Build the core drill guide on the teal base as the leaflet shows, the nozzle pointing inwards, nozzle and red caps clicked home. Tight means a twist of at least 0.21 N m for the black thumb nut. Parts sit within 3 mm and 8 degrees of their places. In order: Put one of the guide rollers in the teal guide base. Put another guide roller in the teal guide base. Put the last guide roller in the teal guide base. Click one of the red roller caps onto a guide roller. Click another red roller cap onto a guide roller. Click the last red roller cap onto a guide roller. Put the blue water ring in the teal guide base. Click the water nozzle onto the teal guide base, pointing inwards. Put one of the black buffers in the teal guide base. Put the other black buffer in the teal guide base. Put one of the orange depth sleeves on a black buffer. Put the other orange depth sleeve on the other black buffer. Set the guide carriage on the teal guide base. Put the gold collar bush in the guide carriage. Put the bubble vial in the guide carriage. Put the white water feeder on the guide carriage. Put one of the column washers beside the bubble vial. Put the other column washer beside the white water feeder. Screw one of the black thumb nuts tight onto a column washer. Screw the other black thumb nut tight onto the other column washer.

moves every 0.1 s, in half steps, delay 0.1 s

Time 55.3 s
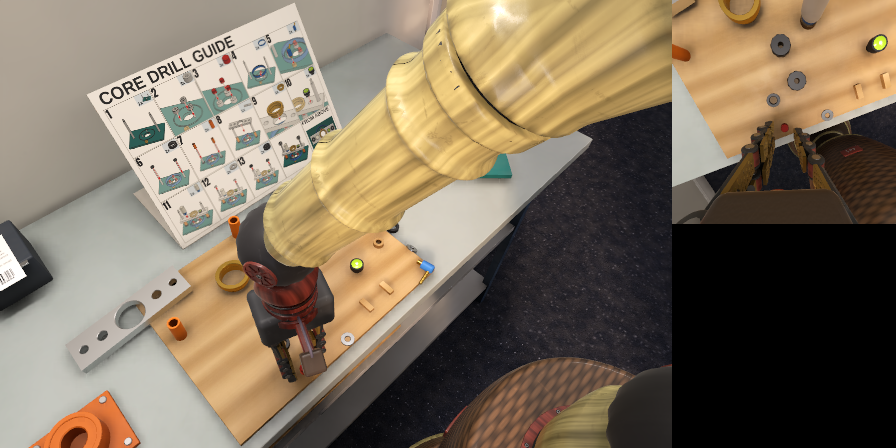C551 R481659321500600500592500539031e543509293

hold
hold
R503498503
hold
R504498501
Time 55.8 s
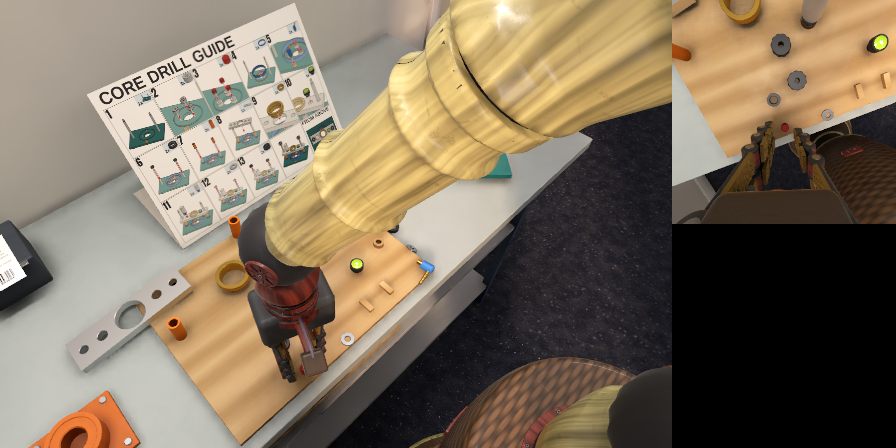C551 R481659321500600500592500539031e543509293

hold
hold
hold
R503508500
R503520500
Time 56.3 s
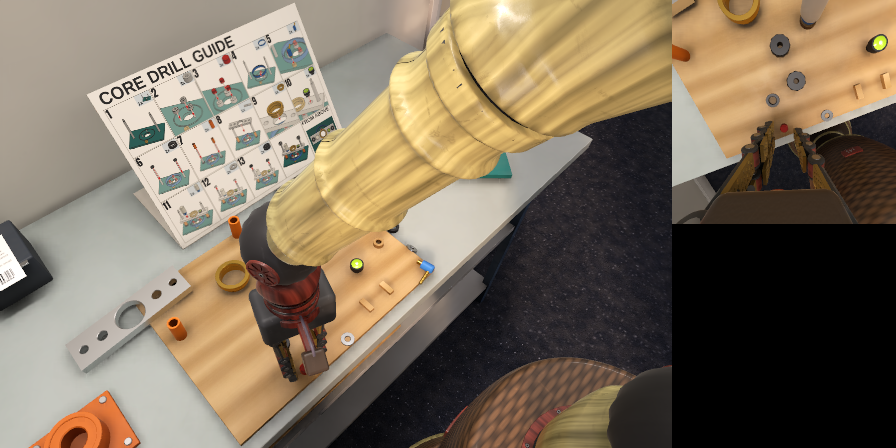C551 R481661321500600500592500539031e542509294

R501528501
R501524501
R503520500
R504516498
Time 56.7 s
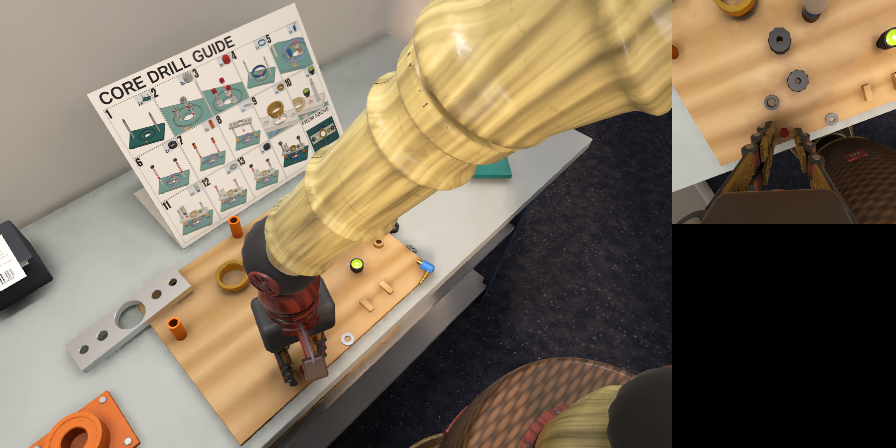C551 R481666321500600500592500539031e538511296

Re475500512
R503500500
hold
R503498500500500500476
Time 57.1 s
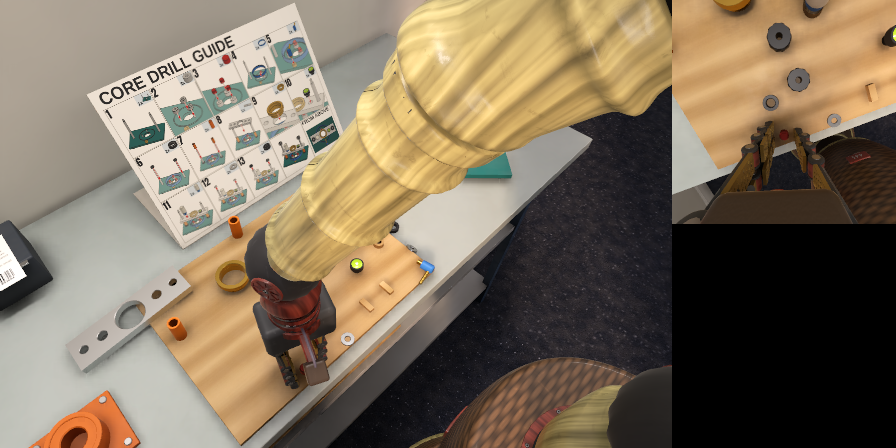C551 R481667321500600500592500539031e536511296

hold
hold
hold
hold
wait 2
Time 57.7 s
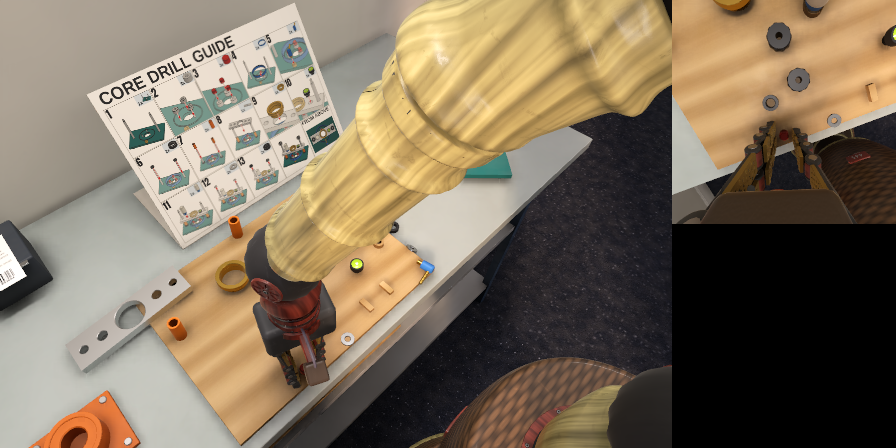C551 R481667321500600500592500539018e536511297

hold
hold
hold
hold
